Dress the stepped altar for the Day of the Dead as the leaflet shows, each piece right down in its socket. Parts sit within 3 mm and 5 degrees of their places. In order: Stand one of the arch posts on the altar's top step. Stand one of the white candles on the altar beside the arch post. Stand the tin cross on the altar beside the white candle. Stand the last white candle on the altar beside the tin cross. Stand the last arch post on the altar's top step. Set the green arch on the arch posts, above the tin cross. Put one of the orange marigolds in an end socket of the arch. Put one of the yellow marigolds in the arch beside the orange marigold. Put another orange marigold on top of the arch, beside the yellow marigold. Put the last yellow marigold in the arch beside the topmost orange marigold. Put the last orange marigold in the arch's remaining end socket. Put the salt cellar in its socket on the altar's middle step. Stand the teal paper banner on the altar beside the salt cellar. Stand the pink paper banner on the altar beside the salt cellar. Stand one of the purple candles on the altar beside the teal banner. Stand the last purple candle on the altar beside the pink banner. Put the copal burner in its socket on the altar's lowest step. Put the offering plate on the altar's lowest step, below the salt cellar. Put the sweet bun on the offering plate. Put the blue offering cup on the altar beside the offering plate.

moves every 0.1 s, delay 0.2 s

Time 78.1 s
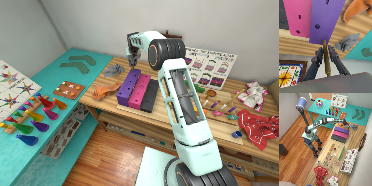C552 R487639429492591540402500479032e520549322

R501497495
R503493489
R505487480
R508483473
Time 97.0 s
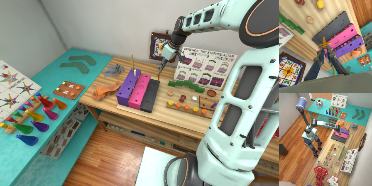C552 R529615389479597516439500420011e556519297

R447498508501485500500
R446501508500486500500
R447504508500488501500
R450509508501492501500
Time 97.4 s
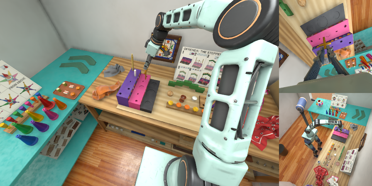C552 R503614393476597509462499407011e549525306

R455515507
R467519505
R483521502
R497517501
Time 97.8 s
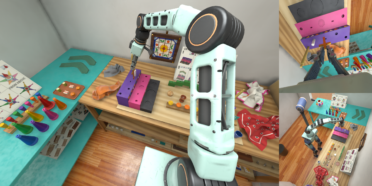C552 R485619395475596508469499405011e539532313

R501511500
R501506500
hold
hold
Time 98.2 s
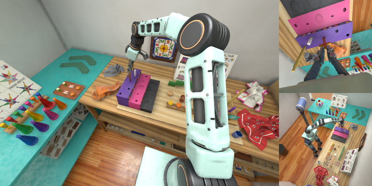C552 R483625396474596509469500405011e539534315

hold
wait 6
R501508499499499499500
R501512499498498499500
R501514499
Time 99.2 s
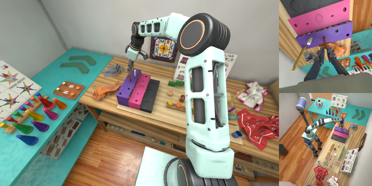C552 R483625396474596509469500405011e539534315

R501515500
R501515499
R501517499
R502520499e503507505
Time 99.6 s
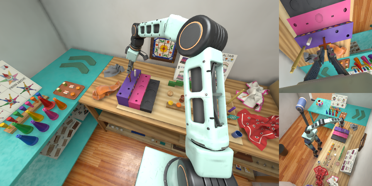C552 R482627396474596508470500404011e539535316

R502521499
R502519499
R501516499
hold
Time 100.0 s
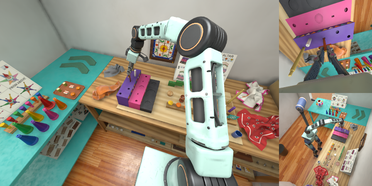C552 R482630396474596508470500405011e539536317

hold
R501508499
R501503500499500499500
R500498500
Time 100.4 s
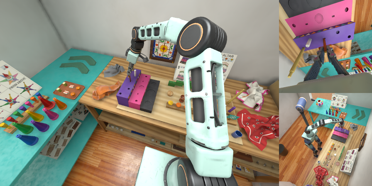C552 R483630396474596508470500404011e540536317

R500492500500500500500
R499490501
R500492500
R500496500
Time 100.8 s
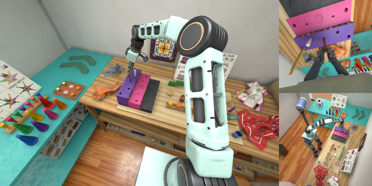C552 R483627396474596508470500405011e540535316

R500498500
hold
hold
hold
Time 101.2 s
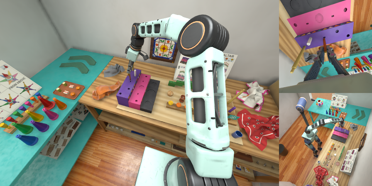C552 R483626396474596508470500405011e540535315

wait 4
R502504499500500502500
R503507498500501503500
R502507498
R501505500500500501500
R500504500
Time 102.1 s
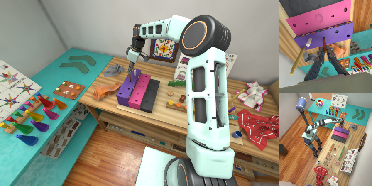C552 R483629395471595508470499405011e542535315

R500503500
R500503500
R500504500
hold
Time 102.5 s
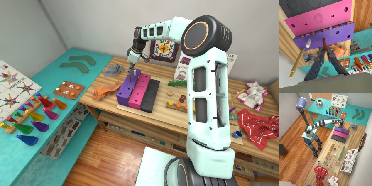C552 R483630395471595508470499405011e542535316

hold
hold
hold
hold
R500502500
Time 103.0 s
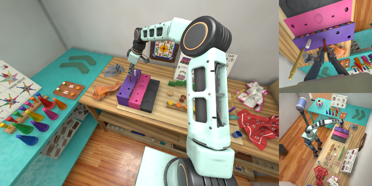C552 R483631395471595508470499405011e542536316

R500504500
R500506500
R500506500
hold
R500501500
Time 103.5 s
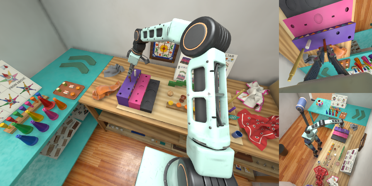C552 R483633395471595508470499405011e542536317

hold
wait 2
R500500500500500500521
hold
hold
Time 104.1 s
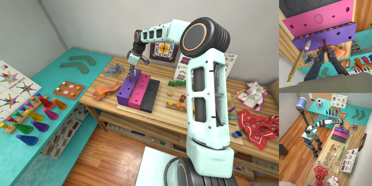C552 R483633395471595508470499405011e542536317

hold
hold
hold
R501497500
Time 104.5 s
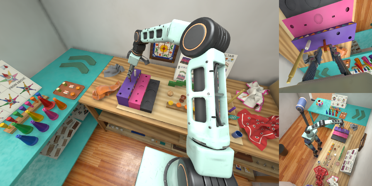C552 R483633395471595508470499405032e542536317

R503492499
R506483498
R511475496
R522473493500502500500
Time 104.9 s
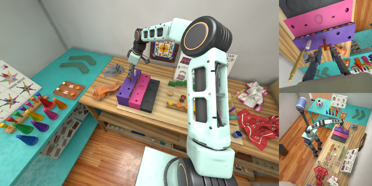C552 R485630395471595508470499405032e543535315

R536478489499505500500
R545485486499509500500
R549492484500513500500
R551497483500516500500
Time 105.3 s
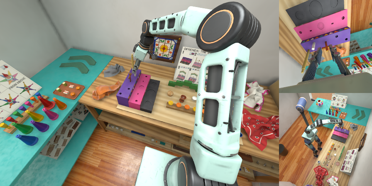C552 R499620391472595511463499407032e550525306

R551500483499517499500
R549502485499518499500
R546503486499518499500
R545503486499518499500
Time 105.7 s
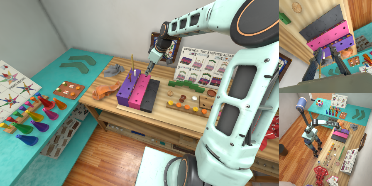C552 R521620383476595518440500420032e556516293

R543504486499518500500
R542505486500518500500
R542506487500518499500
R540506487499518499500
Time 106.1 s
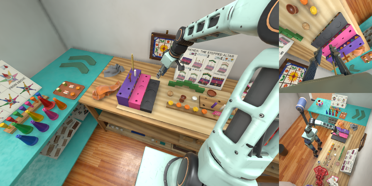C552 R542622376482595524418499442032e559511285

R539506487499518499500
R539506487499519499500
R538506488499518500500
R538507488500518500500
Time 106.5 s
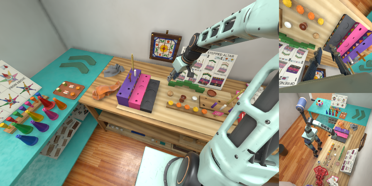C552 R557624371489596527407500464032e559509280

R539508488500518499500
R538508488499518499500
R538509488499518499500
R539509488500518499500
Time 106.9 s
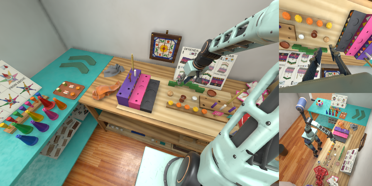C552 R576628365498596528400500495032e560508277

R538508488500518500500
R539509487499518500500
R540511487499518499500
R541511487500518499500
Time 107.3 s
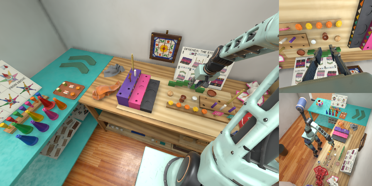C552 R593632360506596527402500522032e562509278

R542511487500518500500
R544513487500519500500
R545514487499519499500
R546516486499518499500
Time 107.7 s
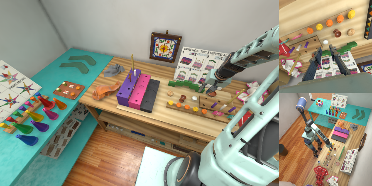C552 R610636355512596525411499545032e567512281

R548517486500517499500
R549520485500516500500
R548521486500515500500
R545524489500511499500
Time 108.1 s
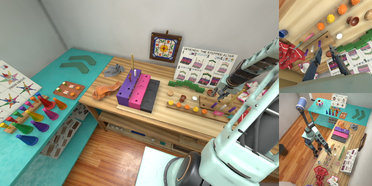C552 R633645348518596519428500569032e575518286

R543528491
R535530494500501499500
R522531499
R510528504
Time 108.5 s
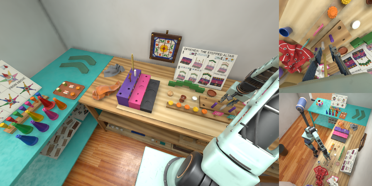C552 R650658344520596518433500574032e587528291

R505523506
R503517504
R502511502
R500506501
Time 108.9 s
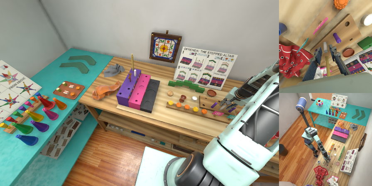C552 R653667346520596518433501574032e592536294

hold
R500500500
hold
hold
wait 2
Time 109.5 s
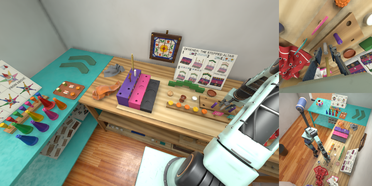C552 R653668346521596518433501574032e593537295

hold
R500500500500500500468
hold
hold
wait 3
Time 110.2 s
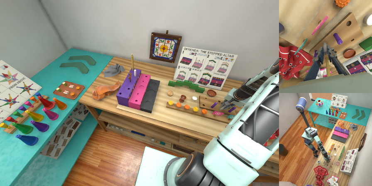C552 R653668346521596518433501574015e593537295

R500497500
R500491500
R499482500
R499473500
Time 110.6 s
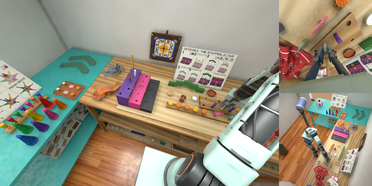C552 R653665346521596518433501574015e592536294

R493465500
R484459500500497501500
R473458500500494500500
R464463500500493500500
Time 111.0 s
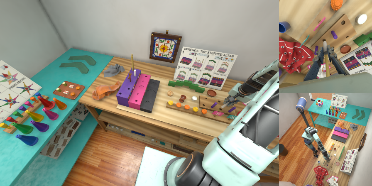C552 R648649346520596519431500572015e586526289

R458469502499491501500
R454474503499490501500
R452478502499489501500
R449481503500489500500
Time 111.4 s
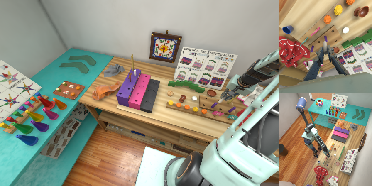C552 R629636347518596521421501562015e573515282

R448484504500488500500
R449487505500488501500
R448488505499487501500
R447489506499487501500
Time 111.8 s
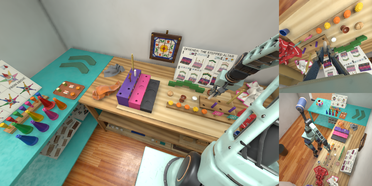C552 R606629348514596525412501547015e562507274

R448491506500487501500
R447493507500486501500
R447494507500486501500
R446495508500486501500
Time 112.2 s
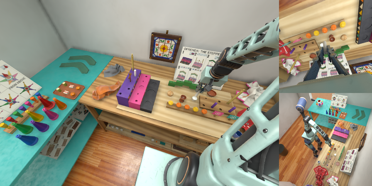C552 R583625351508596526404501527015e554504269

R446496509500486501500
R447497509500487500500
R448497509500487500500
R446498510500486501500
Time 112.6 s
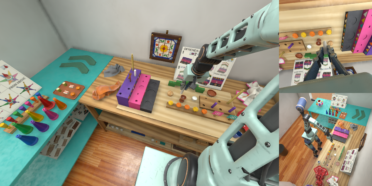C552 R563624355504596527400501510015e548503267

R448499511500487501500
R448500512500487501500
R446500512500487501500
R447502512500488500500
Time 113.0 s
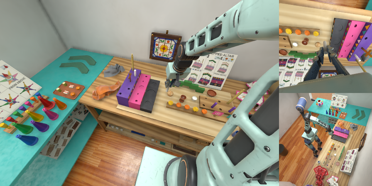C552 R537623360497596527401500487015e545503270

R448503513501489500500
R448503513501489501500
R448504513500490501500e494509522
R448505514500490501500
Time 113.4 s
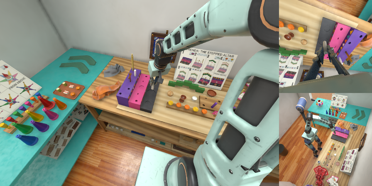C552 R514624366493596526404501471015e541506278

R449507516500492501500
R449508516501494501500
R452511515501496500500
R459513514
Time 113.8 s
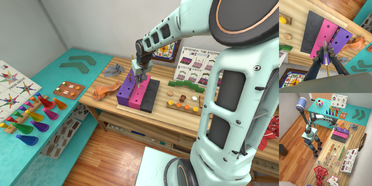C552 R491628373490596525408500460015e535512289

R471515511
R485516506
R495514502
R499510501
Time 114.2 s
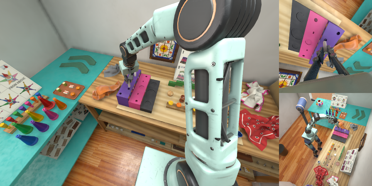C552 R481634376490596525408501460014e528518297

R500506500
hold
hold
R501500500
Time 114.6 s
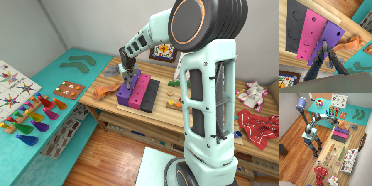C552 R480637377489596525408501460015e527519299

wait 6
R500501499
R500503499
R500504500
R499504500
